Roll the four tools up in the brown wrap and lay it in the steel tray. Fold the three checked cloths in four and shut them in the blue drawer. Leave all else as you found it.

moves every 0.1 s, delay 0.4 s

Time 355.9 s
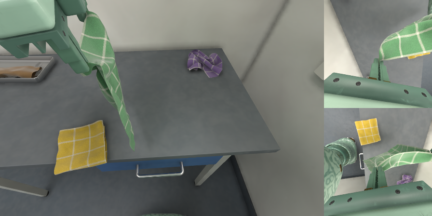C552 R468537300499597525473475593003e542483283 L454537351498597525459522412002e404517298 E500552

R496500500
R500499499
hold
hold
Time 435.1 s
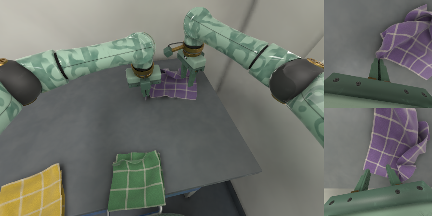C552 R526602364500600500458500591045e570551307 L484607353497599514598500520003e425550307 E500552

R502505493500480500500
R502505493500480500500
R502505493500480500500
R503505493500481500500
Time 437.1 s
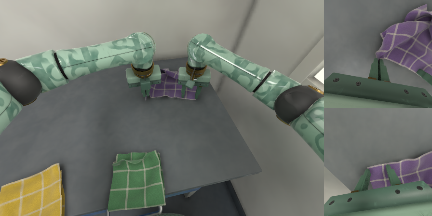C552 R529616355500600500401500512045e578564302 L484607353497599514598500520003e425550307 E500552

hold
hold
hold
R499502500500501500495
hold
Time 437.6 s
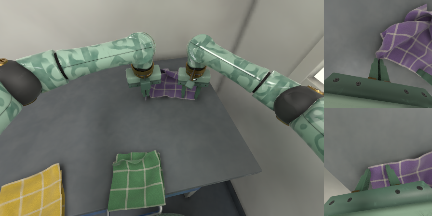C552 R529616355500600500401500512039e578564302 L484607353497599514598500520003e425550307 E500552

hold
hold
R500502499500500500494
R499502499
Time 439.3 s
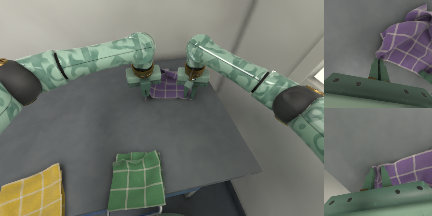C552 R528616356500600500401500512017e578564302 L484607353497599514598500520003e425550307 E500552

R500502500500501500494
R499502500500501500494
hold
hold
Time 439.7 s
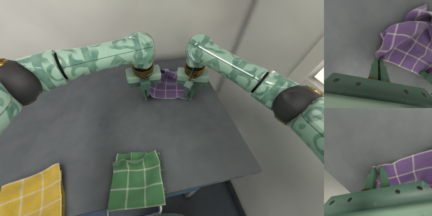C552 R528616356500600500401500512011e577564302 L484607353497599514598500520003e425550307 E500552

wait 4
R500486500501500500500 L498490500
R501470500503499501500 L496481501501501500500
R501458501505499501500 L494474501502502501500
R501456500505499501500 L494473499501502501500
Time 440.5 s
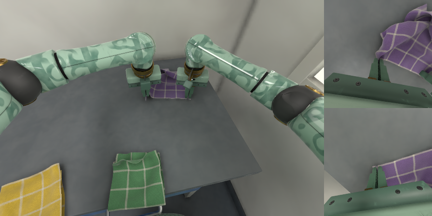C552 R528616356500600500401500513003e577564302 L484607353497599514598500520003e425550307 E500552

R500456500505499501500 L494471499501502501500
R499457499505498501500 L495470499501502501500
R499460498505498501500 L495467498501502501500
R499462497505498501500 L494465497501502501500
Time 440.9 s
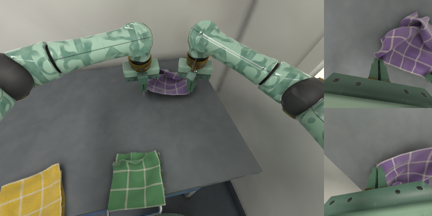C552 R528603356499600505401498511003e580559303 L483599353497599515598500518003e423547307 E500552

R498464495505497501500 L494465496502502501500
R498464495506496500500 L494465496502502501500
R499464494505497500500 L495464495501502501500
R498464493502498500500 L495464494501502501500
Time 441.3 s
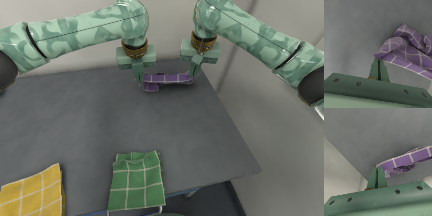C552 R528586356497599513400496509003e584550304 L480586353496598517599501516003e421539307 E500552

R498465493501498500500 L496465494501502501500
R497465492501498500500 L497465493501502501500
R497465491502498500500 L497465492501502501500
R498465489502498500500 L497465491501502501500
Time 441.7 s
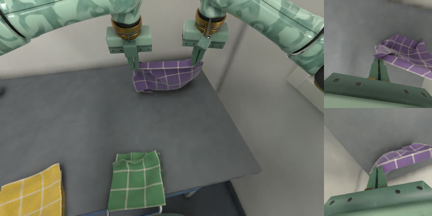C552 R527571354496598520400495504003e587542304 L478572351496598520599502512003e418529306 E500552

R498466489501498500500 L497465491501502501500
R498466489501498500500 L497466491501502501500
R498469489501498500500 L498469491501502501500
R498471490501498499500 L498472491501502501500
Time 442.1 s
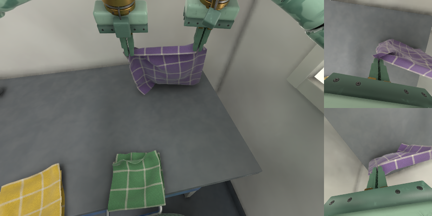C552 R526557351495597522400495501003e587531304 L477557348496598522600503509003e417519304 E500552

R499475491501498499500 L499476492501502501500e501487495
R499480492502498500500 L498480494501502501500
R499488495 L499488497
hold
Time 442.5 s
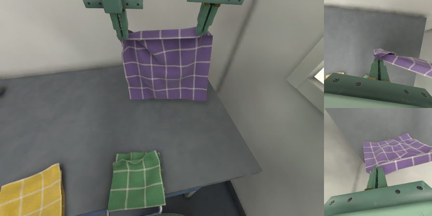C552 R525544346495597524400495498003e587521302 L476544344495597524600503506003e417510301 E500552

hold
hold
L500499499
hold
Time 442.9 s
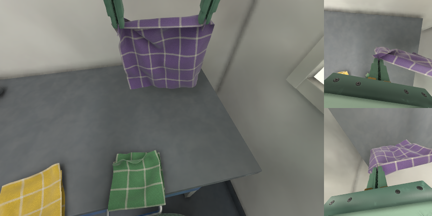C552 R525537344495596526400495496003e587515301 L476537343495597525600504504003e416505299 E500552

hold
hold
hold
hold
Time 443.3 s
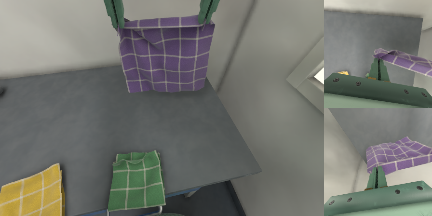C552 R525537344495597526400495496003e587515301 L476537343495597525600504504003e417505299 E500552

hold
hold
hold
hold
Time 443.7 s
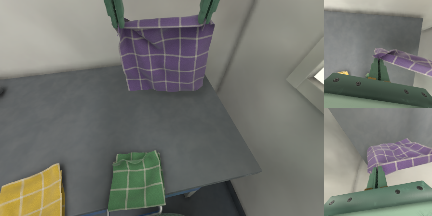C552 R525537344495597526400495496003e587515301 L476537343495597525600504504003e417505299 E500552

hold
hold
hold
hold
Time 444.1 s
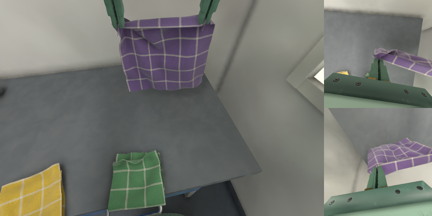C552 R525537344495597526400495496003e587515301 L476537343495597525600504504003e417505299 E500552

hold
hold
hold
hold
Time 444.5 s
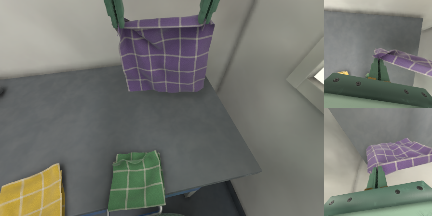C552 R525537344495597526400495496003e587515301 L476537343495597525600504504003e417505299 E500552

hold
hold
hold
hold
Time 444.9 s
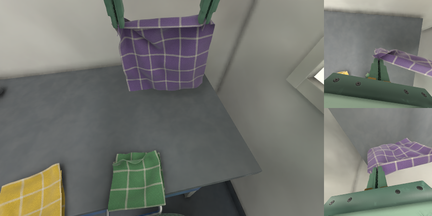C552 R525537344495597526400495496003e587515301 L476537343495597525600504504003e417505299 E500552

hold
hold
hold
hold
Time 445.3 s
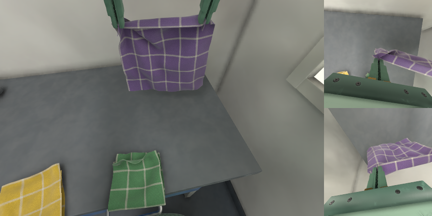C552 R525537344495597526400495496003e587515301 L476537343495597525600504504003e417505299 E500552

hold
hold
hold
hold
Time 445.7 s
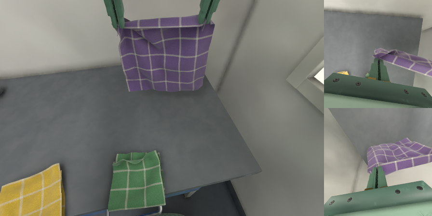C552 R525537344495597526400495496003e587515301 L476537343495597525600504504003e417505299 E500552

hold
B499503501
B498507501
R499499499 B496511502
B495515503
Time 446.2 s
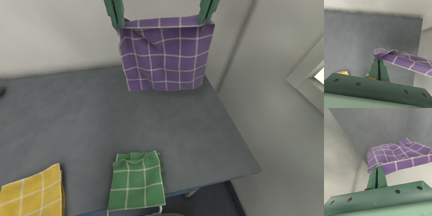C552 R525537344495597526400495496003e587515301 L476537343495597525600504504003e417505299 E500552

B493520504
B492524505
B490528505
B489532506
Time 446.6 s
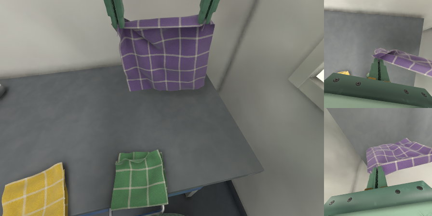C552 R525537344495597525400495496003e587515301 L476537343495597525600504504003e417505298 E500552

B488536507
B487540508
B485543508
B484545509
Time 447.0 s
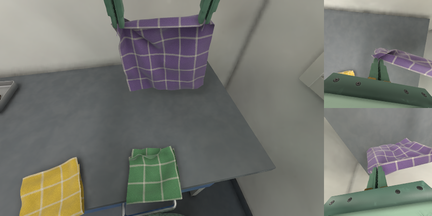C552 R525537344494597525400495496003e587515301 L476537343495597525600504504003e417505298 E500552

B483548509
B482551509
B482553510
B482554511
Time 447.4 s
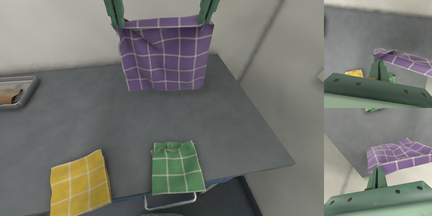C552 R525537344495597525400495496003e587515301 L476537343495597525600504504003e417505298 E500552

B481555511
B480556511
B480557511
B480558511
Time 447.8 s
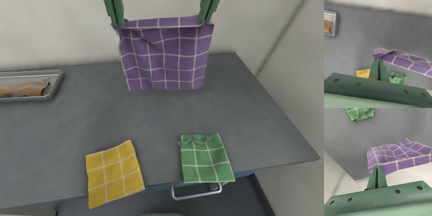C552 R525537344495597526400495496003e587515301 L476537343495597525600504504003e417505299 E500552

B480557511
B480557511
B480556511
B481555511
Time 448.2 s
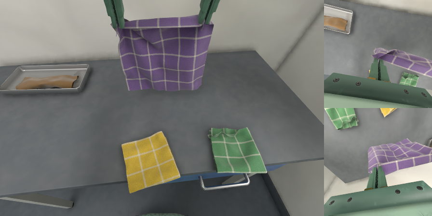C552 R525537344495597526400495496003e587515301 L476537343495597525600504504003e417505299 E500552

B481554510
B482553510
B483550510
B484547509
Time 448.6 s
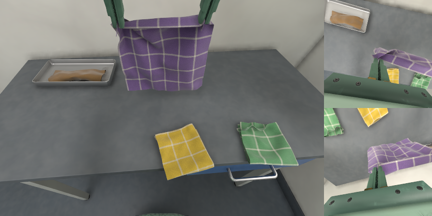C552 R525537344495597525400495496003e587515301 L476537343495597525600504504003e417505299 E500552

B484545508
B485542508
B487538508
B488535507
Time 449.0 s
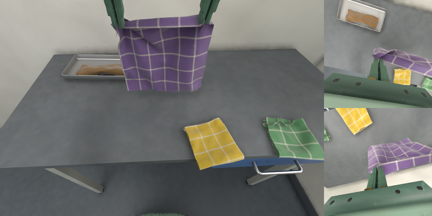C552 R525537344495597526400496496003e587515301 L476537343495597525600504504003e417505299 E500552

B489532506
B490528505
B492524505
B494519504
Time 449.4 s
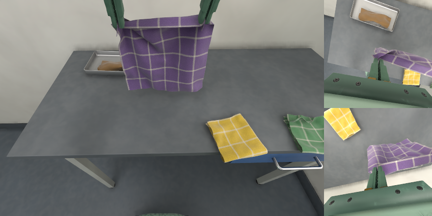C552 R525537344495597526400496496003e587515301 L476537343495597525600504504003e417505299 E500552

B495515503
B496511502
B498506501
hold
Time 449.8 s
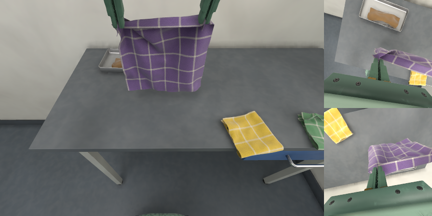C552 R525537344495597526400496496003e587515301 L476537343495597525600504504003e417505299 E500552

hold
hold
hold
hold
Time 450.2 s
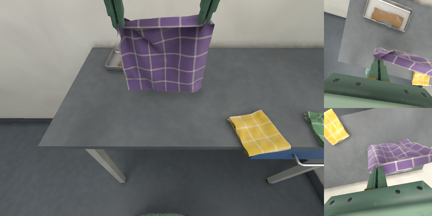C552 R525537344495597526400496496003e587515301 L476537343495597525600504504003e417505299 E500552

hold
hold
hold
hold
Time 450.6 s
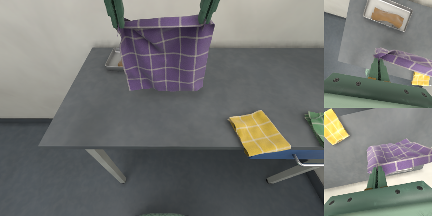C552 R525537344495597526400495496003e587515301 L476537343495597525600504504003e417505299 E500552

hold
hold
hold
hold
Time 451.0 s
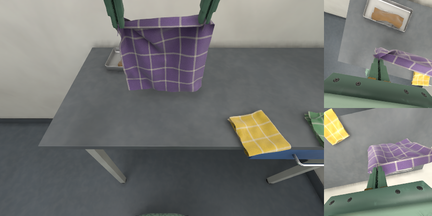C552 R525537344495597526400495496003e587515301 L476537343495597525600504504003e417505299 E500552

hold
hold
hold
hold
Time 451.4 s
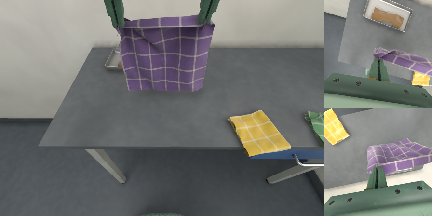C552 R525537344495597526400495496003e587515301 L476537343495597525600504504003e417505299 E500552

hold
hold
hold
R497500494499506499500 L497500504500506499500
R493500488499513498500 L493500508499513498500
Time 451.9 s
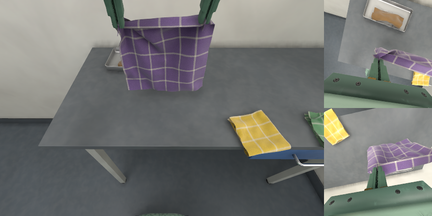C552 R525537344495597526400495496003e587515301 L476537343495597525600504504003e417505299 E500552

R488499484499515499500 L489500510499515500500
R485499484499515502500 L489499510500514502500
R485500485499514503500 L490500510500514503500
R484500485499514504500 L490500509500514504500
R482499485499514504500 L489500509500514504500
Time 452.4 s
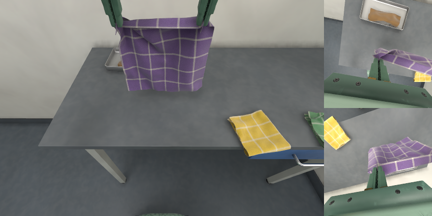C552 R523537341499597525400497508003e586512300 L474537345499597524600503492003e415508299 E500552

R482499485499514503500 L490499509500514504500
R481500485499514503500 L491500508499514504500
R481500485500514504500 L492500507499514504500
R481500485500514504500 L492500507500514503500e501511504
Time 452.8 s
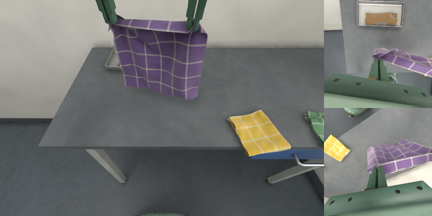C552 R516537335500597524404493528003e582507299 L469537349500597524596507472003e413511300 E500552

R480500485499514504500 L493500507500514503500
R479500485499514504500 L494500506500514504500
R479500486499514504500 L495500505500514504500
R479500485499514503500 L495500504500514503500
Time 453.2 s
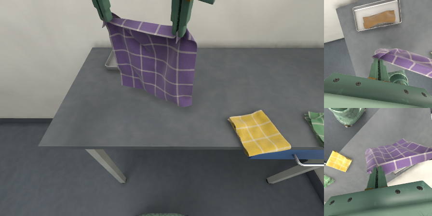C552 R509537329500597524413488547003e578502298 L466537353500597523587512453003e413514301 E500552

R478500485500514503500 L495501504500514503500e500500501
R477500486500514503500 L495501503500514504500e498500499
R478500486499514504500 L496500502500514504500e501501501
R478500486499514504500 L498500502499514503500e500502500
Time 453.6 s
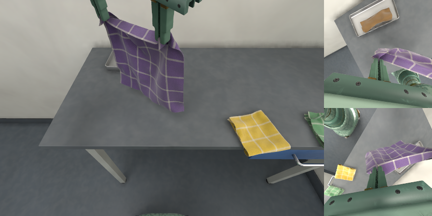C552 R500538324500597523425485564003e571497297 L463538356500597523575515436003e414518302 E500552

R478500487500513504500 L498500501499514503500e499498499
R478501488500513503500 L499501501500514503500
R478500488499514504500 L500500501500514503500
R478500489499514504500 L501501500500514503500
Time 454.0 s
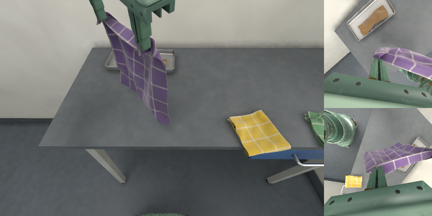C552 R491538318500597522441482579003e563492295 L461539357499597523559518422003e414519303 E500552

R479500490499514504500 L502500499500514503500e501496500
R479500491500514503500 L503500499500514503500
R479500491500514503500 L503499499499514503500
R480501492499514503500 L504501498499514503500
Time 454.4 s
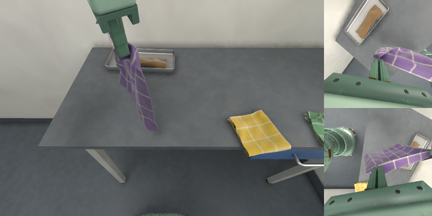C552 R481538313500598522459480589003e555489292 L461539358500598522541520411003e414519303 E500552

R480501494499514504500 L505500498500514503500
R480500494500514504500 L505500498500514503500e501499500
R482499495500513503500e483503495 L505500497500513503500e502496501
R489499496500509502500e489504499 L503500498500509502500
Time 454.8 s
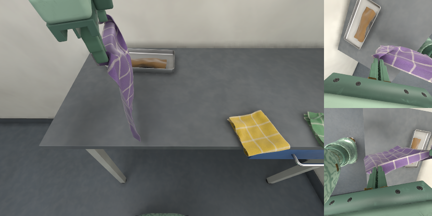C552 R473539310500598522478479595003e546486289 L462539358500598521521521405003e415519303 E500552

R496500499e497502500
hold
hold
hold
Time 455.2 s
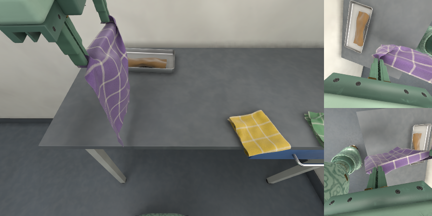C552 R465539308500598521498479598003e538486285 L464539357500598521502521402003e416518303 E500552

hold
hold
hold
hold
